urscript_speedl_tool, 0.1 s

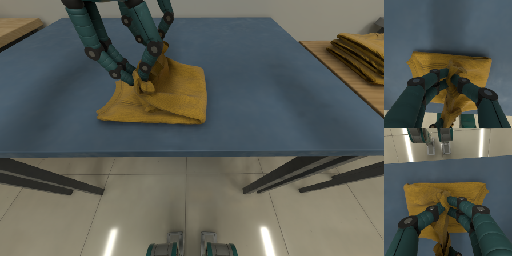R -95 120 196, 0 100 0, -100 0 1, 1, tips 0 -13 145, 12 5 146, -12 4 147. L -90 121 327, 0 100 -1, 100 0 1, 0, tips 0 13 145, 12 -4 147, -12 -4 147. Base. Head 0 55. Camera 228, 0 82 57, 100 0 0

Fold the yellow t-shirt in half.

speedl(in_tool([-0.006, 0.045, 0.046, 0.00, 0.00, 0.00]), a=5) # right
rq_move(255) # right
set_thumb([0.000, 0.000, 0.000]) # right
set_index([0.000, 0.000, 0.000]) # right
set_middle([0.000, 0.000, 0.000]) # right
speedl(in_tool([0.004, -0.045, 0.041, 0.00, 0.00, 0.00]), a=5) # left
rq_move(255) # left
set_thumb([0.000, 0.000, 0.000]) # left
set_index([0.000, 0.000, 0.000]) # left
set_middle([0.000, 0.000, 0.000]) # left
set_base([0.000, 0.000, 0.00])
set_head([0.00, 0.00])
